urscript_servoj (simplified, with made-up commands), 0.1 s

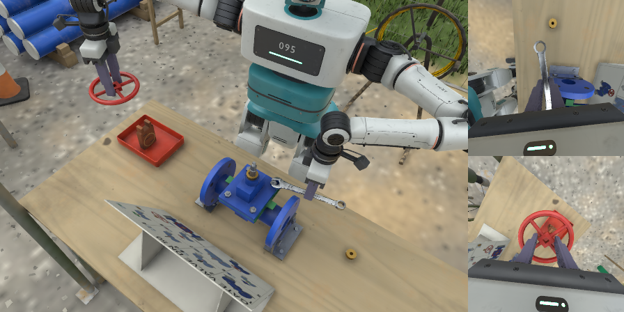R joints 125 70 -106 97 -76 106 94, 419 -412 312, 0 0 -100, -92 -39 0, 45. L joints 102 55 -102 125 -85 84 -15, 367 211 168, 0 -1 -100, 99 12 0, 17. Torso joints 353. Base. Camera 930 265 962, -55 -29 -78, -50 87 3
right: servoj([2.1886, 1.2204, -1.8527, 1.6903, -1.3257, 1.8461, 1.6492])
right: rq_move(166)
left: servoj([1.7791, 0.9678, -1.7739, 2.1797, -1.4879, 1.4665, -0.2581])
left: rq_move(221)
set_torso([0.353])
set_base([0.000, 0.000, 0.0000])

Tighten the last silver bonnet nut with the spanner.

right: servoj([2.1907, 1.2206, -1.8511, 1.6913, -1.3250, 1.8485, 1.6505])
right: rq_move(186)
left: servoj([1.8008, 0.9606, -1.7739, 2.1714, -1.4586, 1.5301, -0.2546])
left: rq_move(255)
